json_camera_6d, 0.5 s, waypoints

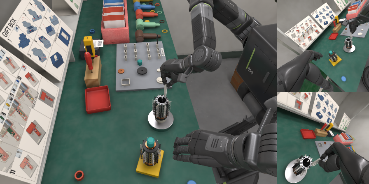R 114 -35 864, -6 61 79, -76 -54 36, 0, tips 16 39 124, 17 52 126, 7 45 62, -10 43 56, -22 42 51. L 162 153 538, 11 54 84, 89 31 -32, 96, tips 15 12 123, 21 -106 124, 4 -106 125, -13 -107 122, -28 -104 102. Base. Camera 840, -3 -67 -74
{"right": {"position": [0.114, -0.035, 0.864], "rotation": [-0.649, 0.577, -0.496, -0.758, -0.545, 0.359], "gripper": 0.000, "thumb": [0.016, 0.039, 0.124], "index": [0.017, 0.052, 0.126], "middle": [0.007, 0.045, 0.062], "ring": [-0.010, 0.043, 0.056], "little": [-0.022, 0.042, 0.051]}, "left": {"position": [0.162, 0.153, 0.538], "rotation": [0.436, -0.782, 0.446, 0.893, 0.314, -0.322], "gripper": 0.096, "thumb": [0.015, 0.012, 0.123], "index": [0.021, -0.106, 0.124], "middle": [0.004, -0.106, 0.125], "ring": [-0.013, -0.107, 0.122], "little": [-0.028, -0.104, 0.102]}, "base": [0.000, 0.000, 0.000]}

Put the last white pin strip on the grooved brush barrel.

{"right": {"position": [0.113, -0.001, 0.904], "rotation": [-0.313, 0.708, -0.633, -0.945, -0.297, 0.135], "gripper": 0.000, "thumb": [0.018, 0.051, 0.119], "index": [0.018, 0.038, 0.120], "middle": [0.007, 0.044, 0.063], "ring": [-0.010, 0.044, 0.055], "little": [-0.022, 0.042, 0.051]}, "left": {"position": [0.162, 0.153, 0.538], "rotation": [0.436, -0.782, 0.446, 0.893, 0.314, -0.323], "gripper": 0.096, "thumb": [0.015, 0.012, 0.123], "index": [0.021, -0.106, 0.124], "middle": [0.004, -0.106, 0.125], "ring": [-0.013, -0.107, 0.122], "little": [-0.028, -0.104, 0.102]}, "base": [0.000, 0.000, 0.001]}
